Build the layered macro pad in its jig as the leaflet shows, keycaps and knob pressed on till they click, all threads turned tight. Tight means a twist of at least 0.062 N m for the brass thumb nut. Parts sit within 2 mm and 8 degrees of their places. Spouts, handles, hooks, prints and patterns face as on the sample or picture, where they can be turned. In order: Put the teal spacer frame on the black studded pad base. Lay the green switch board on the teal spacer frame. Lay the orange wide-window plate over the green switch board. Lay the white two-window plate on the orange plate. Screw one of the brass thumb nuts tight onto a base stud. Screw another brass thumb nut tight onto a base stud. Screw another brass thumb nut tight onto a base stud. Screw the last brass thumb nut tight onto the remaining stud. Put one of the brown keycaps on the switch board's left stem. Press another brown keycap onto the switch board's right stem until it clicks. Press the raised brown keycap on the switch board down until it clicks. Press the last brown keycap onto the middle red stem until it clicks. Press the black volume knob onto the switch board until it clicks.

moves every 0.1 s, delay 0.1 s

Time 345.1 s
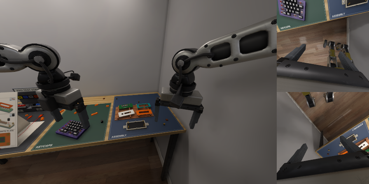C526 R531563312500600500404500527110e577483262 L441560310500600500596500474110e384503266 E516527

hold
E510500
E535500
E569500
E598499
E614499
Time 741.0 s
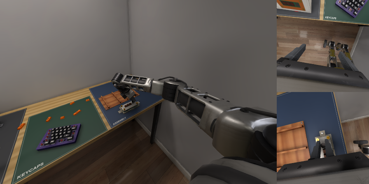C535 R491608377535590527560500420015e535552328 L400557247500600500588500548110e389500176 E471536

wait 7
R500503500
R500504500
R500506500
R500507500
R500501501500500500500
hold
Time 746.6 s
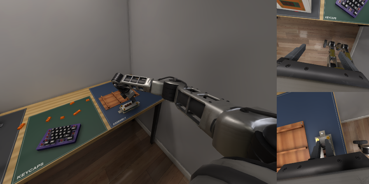C535 R491608377535590526560500420015e535552328 L400557247500600500588500548110e389500176 E471536

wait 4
R500500500
hold
R500501500
R500503500
R500504500
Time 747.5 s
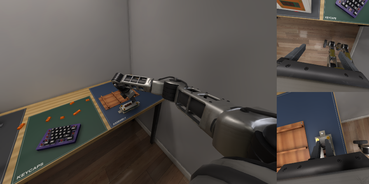C535 R491608377535590526560500420015e535552328 L400556247500600500588500548110e389500176 E471536

R500506500
R500507500
R500501500
hold
hold
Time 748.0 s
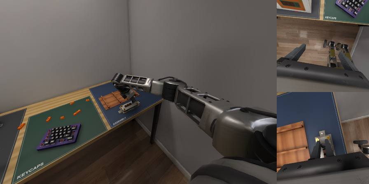C535 R491608377535590526560500420015e535552328 L400557247500600500588500548110e389500176 E471536

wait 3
R500500500
hold
R501501500
hold
R500502500
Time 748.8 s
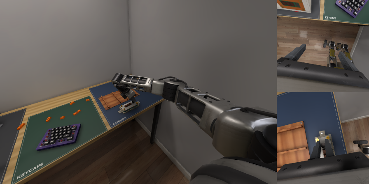C535 R492608377535590526560500420015e536552328 L400556247500600500588500548110e389500176 E471536

R500503500
R500503500
R500503500
hold
hold
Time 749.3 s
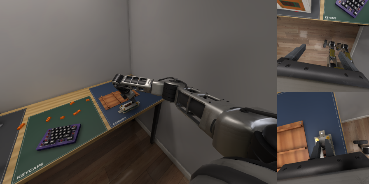C535 R491609377535590526560500420015e535553328 L400556247500600500588500548110e389500176 E471536

hold
R500502500
R500504500
R500506500
R500506500
R500508500
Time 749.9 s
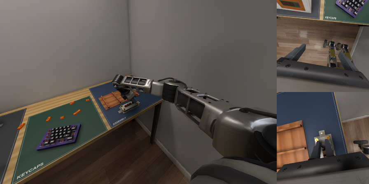C535 R491610377535590527560500420015e535553328 L400556247500600500588500548110e389500176 E471536

R500510500
R500511500499500501500
hold
hold
R500506500
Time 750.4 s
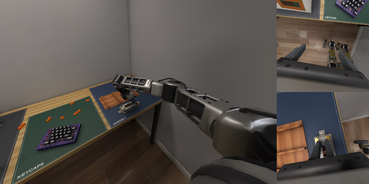C535 R491610377535590527560500420015e535554328 L400557247500600500588500548110e389500176 E471536

R500502500
hold
hold
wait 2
R500501500500500500512
hold
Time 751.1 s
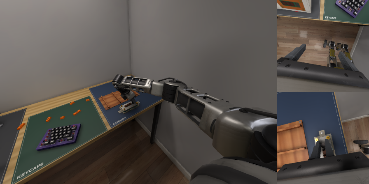C535 R491610377534590526560500420015e535553328 L400556247500600500588500548110e389500176 E471536

hold
hold
R500497500
R500493500
R499489500498500503500
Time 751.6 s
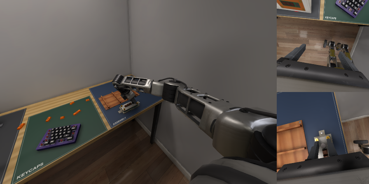C535 R491609377535590526560500420027e536553328 L400556247500600500588500548110e389500176 E471536

R498490499494500508500
R498493499489500514518
R497495498485500519500
R497496497485500519500
R497498498488500516500
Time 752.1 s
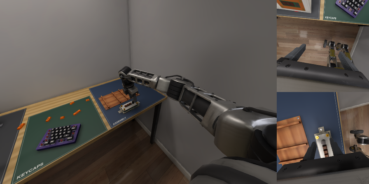C535 R490605376509599507560500420045e543552329 L400556247500600500588500548110e389500176 E471536

R498499499493500511500
R499499500497500505500
hold
hold
hold
hold
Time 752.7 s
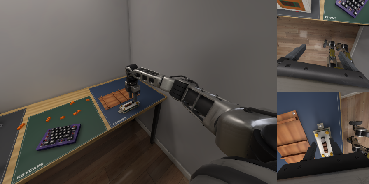C535 R490605375500600500560500420045e545552329 L400556247500600500588500548110e389500176 E471536

hold
R500492498
R500484496500500500515
R502476491
R504473484
R504472480
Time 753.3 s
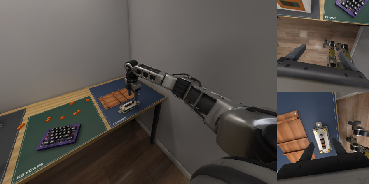C535 R490595371500600500560500420060e549550330 L400556247500600500588500548110e389500176 E471536

R504474480
R503480485
R502487491
R500494496
R500498499
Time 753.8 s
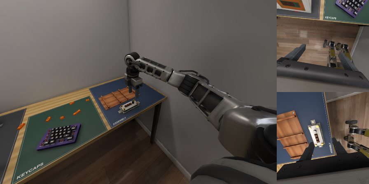C535 R492586365500600500560500420060e553547330 L400556247500600500588500548110e389500176 E471536

hold
hold
hold
hold
hold
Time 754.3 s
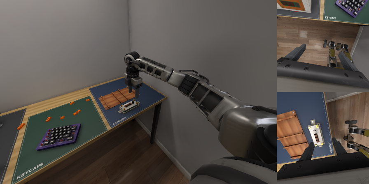C535 R492586364500600500560500420060e553547330 L400556247500600500588500548110e389500176 E471536

hold
hold
hold
hold
hold
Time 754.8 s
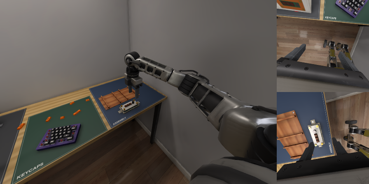C535 R492586364500600500560500420060e553547330 L400556247500600500588500548110e389500176 E471536

done
